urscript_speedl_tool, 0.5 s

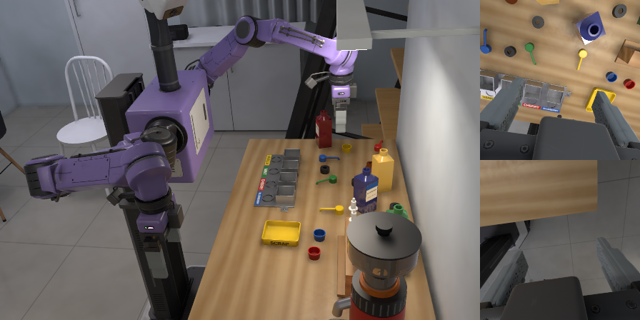R -209 611 682, 0 100 0, -14 0 -99, 94. L 244 614 1219, 0 100 0, -14 0 -99, 94. Base. Camera 905, -5 51 86, 100 10 0

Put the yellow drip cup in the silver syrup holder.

speedl(in_tool([-0.003, 0.000, 0.000, 0.00, 0.00, 0.00]), a=5) # right
rq_move(0) # right
speedl(in_tool([0.001, 0.002, -0.001, 0.00, 0.00, 0.00]), a=5) # left
rq_move(0) # left
set_base([0.014, 0.001, 0.178])
